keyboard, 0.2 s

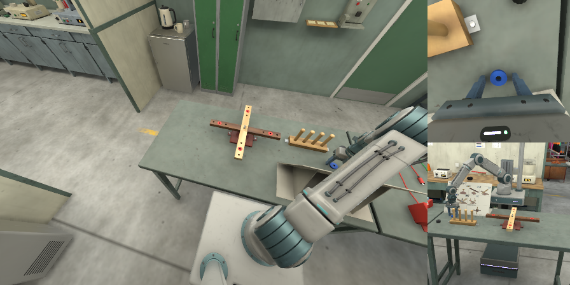R 667 713 349, 0 100 0, 90 0 -43, 60. Base. Camera 728, 0 82 58, 100 0 0

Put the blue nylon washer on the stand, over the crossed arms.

> x40
